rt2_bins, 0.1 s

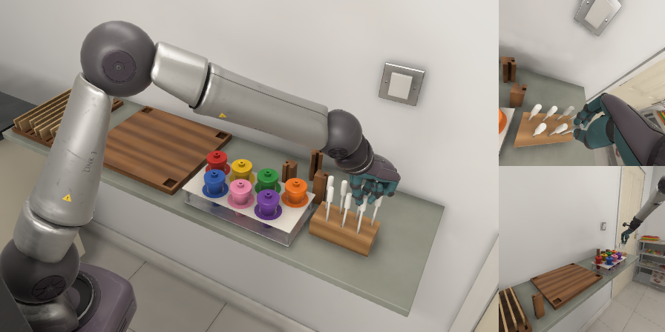R 399 -499 148, 0 0 -100, 70 -72 0, 5, tips 15 36 125, 24 55 126, 6 57 126, -10 40 64, -22 39 57. Base. Camera -289 -422 762, 76 18 -63, 23 -97 -1

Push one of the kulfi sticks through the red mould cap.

0 128 128 141 128 128 128 255 128 128 128 128 128 128 128 128 128 128 128 128 128 128 128 128 128 128
